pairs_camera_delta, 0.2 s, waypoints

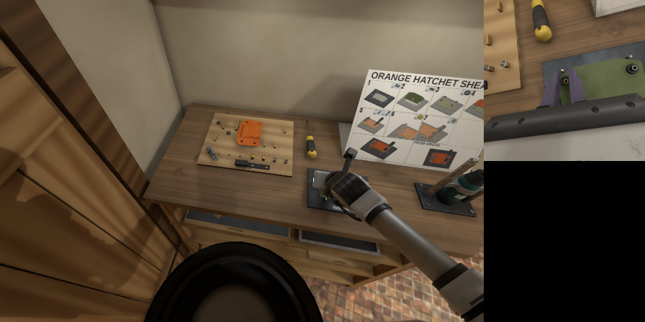R 267 49 705, 12 -8 99, 99 13 -10, 16. Base. Camera 636, 0 -61 -79

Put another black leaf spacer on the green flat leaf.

position x=+0 y=+4 z=+5 grip=-16 | base forward=+0 left=+0 turn_left=+0.0
